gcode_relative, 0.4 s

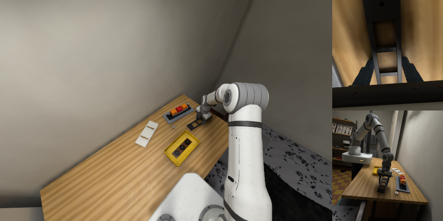R 533 371 902, 0 -1 -100, -21 -98 1, 55. Base. Head 45 50. Camera -21 205 1633, 46 45 -77, 71 -71 0

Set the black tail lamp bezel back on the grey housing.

G91 G1 X-15.6 Y59.4 Z64.2 A0.0 B0.0 C0.0 S50.3
